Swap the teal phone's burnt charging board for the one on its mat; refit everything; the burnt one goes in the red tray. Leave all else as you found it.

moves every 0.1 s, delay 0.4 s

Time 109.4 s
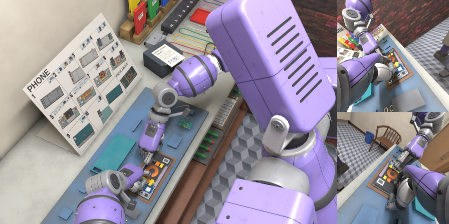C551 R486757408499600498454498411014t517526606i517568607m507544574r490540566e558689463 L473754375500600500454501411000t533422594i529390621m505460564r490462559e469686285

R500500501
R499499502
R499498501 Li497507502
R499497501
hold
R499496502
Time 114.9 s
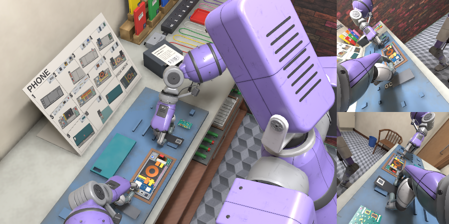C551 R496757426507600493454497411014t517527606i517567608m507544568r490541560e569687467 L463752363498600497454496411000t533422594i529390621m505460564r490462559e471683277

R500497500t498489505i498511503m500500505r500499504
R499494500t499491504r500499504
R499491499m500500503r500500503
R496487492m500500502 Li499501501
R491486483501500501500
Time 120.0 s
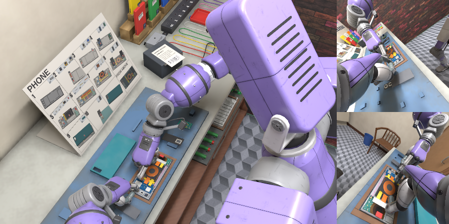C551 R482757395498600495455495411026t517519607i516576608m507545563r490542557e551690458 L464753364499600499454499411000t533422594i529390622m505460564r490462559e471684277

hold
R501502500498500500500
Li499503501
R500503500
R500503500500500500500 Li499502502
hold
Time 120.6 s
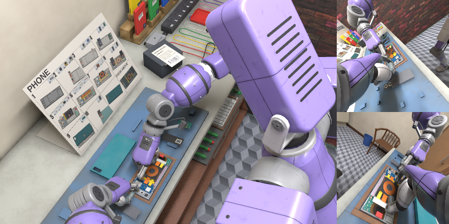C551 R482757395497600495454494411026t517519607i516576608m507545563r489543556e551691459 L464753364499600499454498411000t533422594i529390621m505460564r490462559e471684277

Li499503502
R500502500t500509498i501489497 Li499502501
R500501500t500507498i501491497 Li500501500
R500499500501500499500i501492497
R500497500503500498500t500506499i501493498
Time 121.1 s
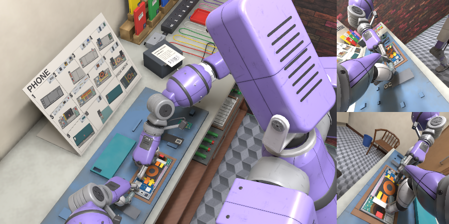C551 R482756394496600494454493411026t517519607i516576608m507545563r489543556e552691459 L464753364499600499454499411000t533422594i529390622m505460564r490462559e471684277

R500495500503500498500t500505499
R500493500503500498500 Li499502501
R500492500503500499500i501494498
R500493500502500499500t500505499
R499495500e497493501
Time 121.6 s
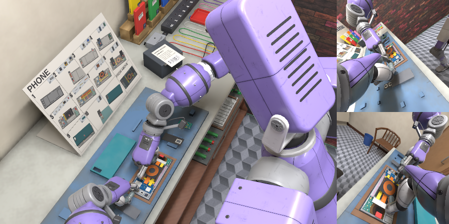C551 R482755395498600496454496411026t517519607i516576608m507545563r489543556e551690459 L463753364499600499454499411000t533422594i529390621m505460564r490462559e471684277

hold
hold
Li499502500
Rt500504499
hold
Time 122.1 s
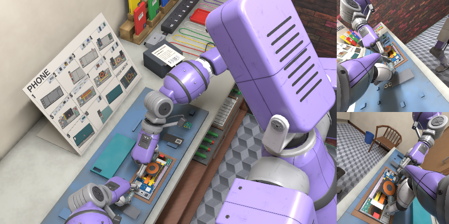C551 R482752395500600500454500411027t517518607i516576608m507545563r489543556e549687459 L463753364499600499454499411000t533422594i529390622m505460564r490462559e471684277

Ri501495499
R500499508 L500501499i499503501
R499496520500500501500 L500495499i499502501
R498495534500500502500 L504491506i499503502
R498498545501500503500 L511492517i500500501
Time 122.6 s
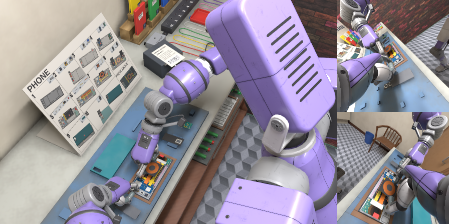C551 R482752395500600500454500411027t517518607i516575608m507545563r489543556e549686459 L463753364499600499454498411000t533422594i529390621m505460564r490462559e471684277

R498500553501500503500 L519496529i501499500e491499521
R498500553500500503500 L525500538i501498499e490502529
R498503549500500503500 L523502535e492504528
R498507542 L516503523
R499509529500500501500 L507503510
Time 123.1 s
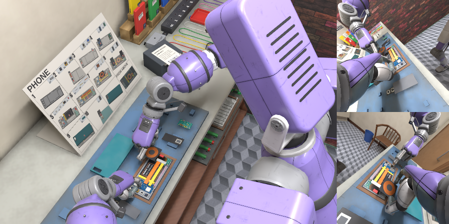C551 R481750411496600500454499411027t517518607i516575608m507545563r489543556e555685463 L467750368498600497454497411000t533422594i528392622m505460564r490462559e470683279

R499508519 L503504503
R500508510501500501500
R500507504
R500506501
R499504499
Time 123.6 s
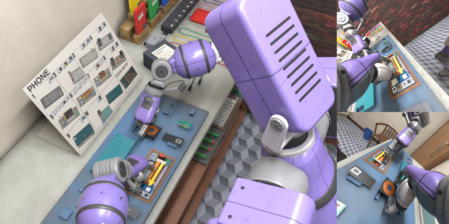C551 R480753433493600500454497411027t517518607i516575608m507545563r489543556e562687465 L475751381498600497454496411000t533422594i529390621m505460564r490462559e467685291

R500503500
R500502500
hold
Ri500496498m500500501r501500501
hold
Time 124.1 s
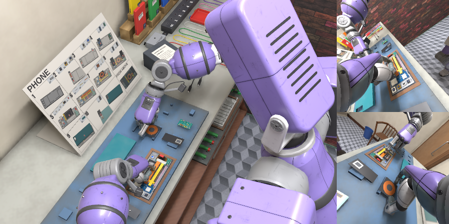C551 R480756435492600501454497411027t517518607i516575608m507545563r489543556e562688464 L476752381498600497454496411000t533422594i529390621m505460564r490462559e467685291

Rm500500502r500499502
hold
Rt500502500i501498500
Rt500499500i500500501m500500499r500501499
Ri500501500
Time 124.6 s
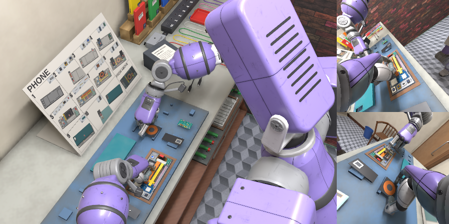C551 R480756435492600501454497411027t517518607i516576608m507545563r490543556e562688464 L476752381498600497454496411000t533422594i529390621m505460564r490462559e467685291

Rt499498501i499502500
Rt500497501i500503500
Rt499496502i499503502
Rt499492507i499506507m500499504r500498503
Rt498491508m500499507r500498506
Rt498490508m500499507r500497507
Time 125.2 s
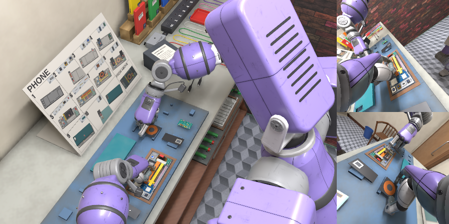C551 R480756435492600501454497411028t517518606i516577608m507545564r490543557e562688464 L476752381498600497454496411000t533422594i529390621m505460564r490462559e467685291

Rt497489506m500500506r500499506 L499501501
Rt497488504
Rt496488503m499500503r500500502
Rt495487503
Rt496487502
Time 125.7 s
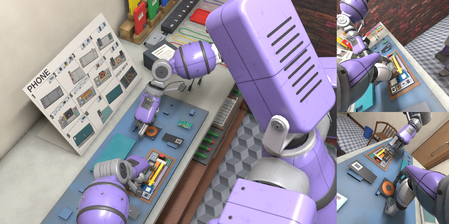C551 R480755435491600501454497411033t516516612i515584615m507543570r490541562e562688464 L476752381498600497454496411000t533422594i529390621m505460564r490462559e467685291

R501508504t497487502r500500501
R501507504t498487501
R501505503t500492501
R500495500t502505499
R501492500t503508499i500499500e501493502
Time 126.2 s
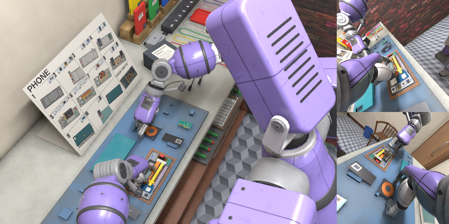C551 R479754434492600502454498411036t513513614i515584615m506543574r490540565e562687464 L476752381498600497454496411000t533422594i529390621m505460564r490462559e467685291

R500491500
R500491500
R500492500
R500493500
hold
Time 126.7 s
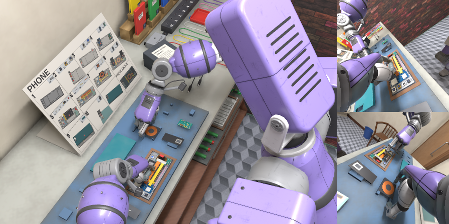C551 R480754435492600501454497411040t514508614i515584615m506543574r490540566e562687465 L475752381498600497454496411000t533422594i529390621m505460564r490462559e467685291

hold
hold
R501500497499505500500t501506493i501494493 L500502500
R502499493499510500500t502511493i502489493 L500503499
R504499490500514499500t500503500i500497500r500500499 L501504499
R505499488500517499500t500499499i500501498r501500500 L500505500
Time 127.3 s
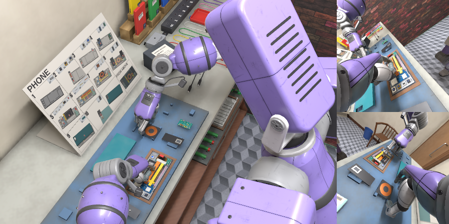C551 R480751435492600501454497411038t515510614i515584615m506543574r490540566e563685465 L475752381498600497454496411000t533422594i529390621m505460564r490462559e467685291

R505499488499518500500t500502498i500500498 L500506500
R505500488499519500500t500502496i500499496 L500507500
R505500487499519499500t500503498i500497499
R504500487499518499500t500502499i500499500r499500500e504496502
R504500488499518499500i500497499m500500499r499500499
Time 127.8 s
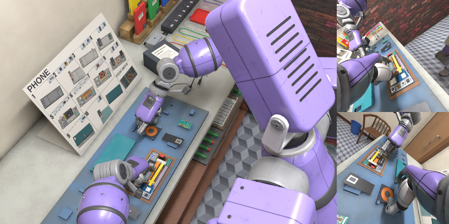C551 R481750431493600502437497422029t516516611i516577611m506543574r490540566e567683467 L476753381498600497454497411000t533422594i529390621m505460564r490462559e467686291

R505500488498519499500i500498500m501500500r499500500
R505500488499519500500
R504500488499519500500t500503499i500497499m500500498r500501498 Li499500501
R503500488499518500500t500499500i500499500m500500501r501500500
R504500488499518499500t500501500i500497500m500500499r500500499
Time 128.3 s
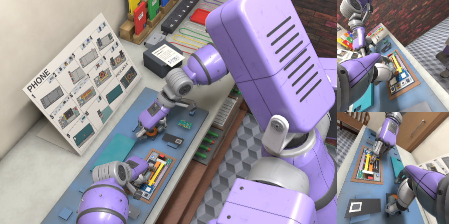C551 R484750424495600503414497449024t516519607i516575608m506543574r490540566e570682468 L475754381499600499454499411000t533422594i529390621m505460564r490462559e467687291

R505500488499519499500t501500501i500501501m500500502r500500501
R505500488499519499500t500501500i500499500m500501500 Li498501500
R504500488499518500500i500502500m500500501r500500501
R504501487500519499500i500501500e486514491
R504501487500519499500e484513490 Li499500500
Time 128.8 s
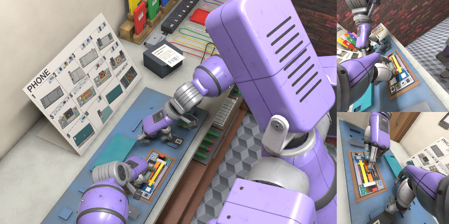C551 R487750417497600502402497481022t516521606i517572607m506543574r490540565e571689466 L475754381500600499454499411000t533422594i529390622m505460564r490462559e467687291

R504501487499518499500
R505502487499518499500t500499500 Li499500500
R505503488500518499500
R504503489500516499500
R503502491500513499500
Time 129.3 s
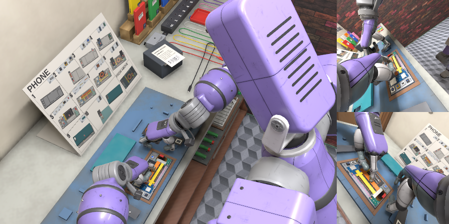C551 R490750410498600501402498517021t516522606i517573608m506543574r490540566e566697462 L476754381500600499454499411000t533422594i529390621m505460564r490462559e467687291

R502502494500509500500
R501501496500506500500
R501501499
hold
hold
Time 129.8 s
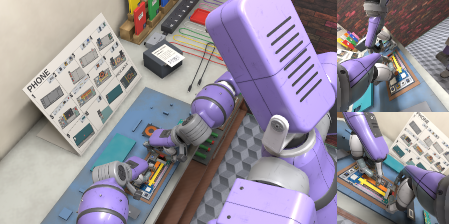C551 R492751404500600500412500547022t516521606i517573608m506543574r490540566e558705454 L476754381500600499454499411000t533422594i529390621m505460564r490462559e467687291

hold
hold
R500506500 Li498501500
R501511500e501502500
R501512500e501501500
R499509501
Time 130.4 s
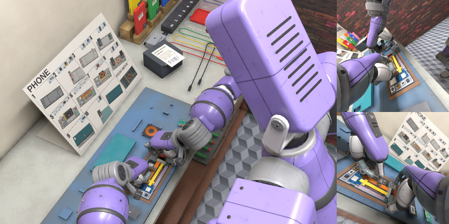C551 R493751403500600500414500552022t516521606i517573608m506543574r490540566e557707452 L476754381499600499454499411000t533422594i529390621m505460564r490462559e467687291

R499507501 Li499502501
R500506500
R500504500
hold
R500501500
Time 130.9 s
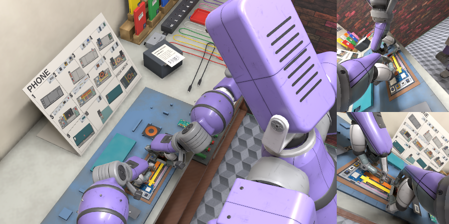C551 R493756403500600500414500552022t516521606i517573608m506543574r490540566e558708452 L476754381499600499454499411000t533422594i528390621m505460564r490462559e467687291

hold
Li499502501
Rt501500501
Rt501502501i500497500
R499501501t501505500i500495500
Li499502501
Rt501504500i500501500
hold
Rt500500499i501496499
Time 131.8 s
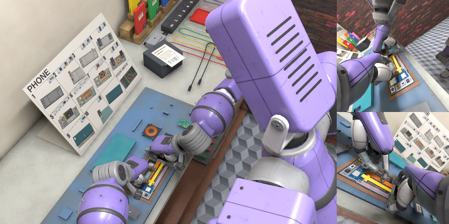C551 R493757402500600500414500551021t516522606i517572608m506543574r490540566e558708452 L476754381499600499454499411000t533422594i529390621m505460564r490462559e467687291

Rt501506498i502490497m500500497r500500498
Rt501510496i503485494r500500497
Rt501511497i502487495m500500497 L500506499
R500500500t501513496i502486494m500500497r500500497
Ri502485494m500500497r500500497
R500499500t501514495m500500497
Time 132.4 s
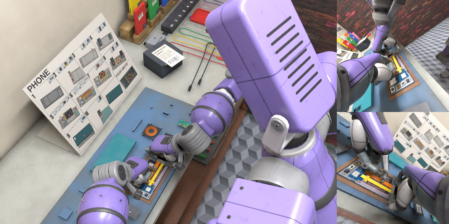C551 R493757403500600500414500551017t517525606i517570608m506543574r490540566e558708452 L476754381499600499454499411000t533422594i529390621m505460564r490462559e467687291

Rt501515495i502484493m500500497r500501497
R500499501t501516494m500500497r500501497
hold
R499499500i503484493m500500497r500501498
hold
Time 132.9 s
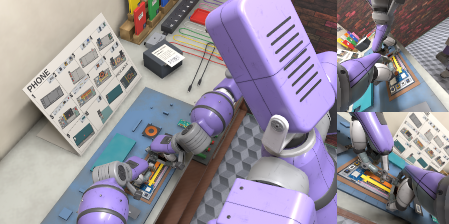C551 R493757403500600500414500551016t517525607i517569608m506543568r490540561e558708452 L476754381500600499454499411000t533422594i529390621m505460564r490462559e467687291

R500500500
R500500500m500501498r500501498
Rt501514494i502485493
R500499500t501512495i502487494r500501499
R500497500t501510495i502489495m500501500
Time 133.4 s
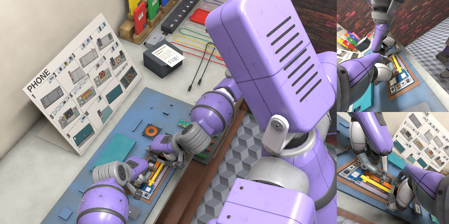C551 R493757403500600500414500552016t517525607i517569608m506544564r490542557e558708452 L476754381500600499454499411000t533422594i529390621m505460564r490462559e467687291

R500493500t501509496i502490496 Li499502502
R499491500t501508496
R499492501t500508497i501491497 Li499502501
R500494501t500507497i501492497 Li499502501
R500497501 Li499501500
hold
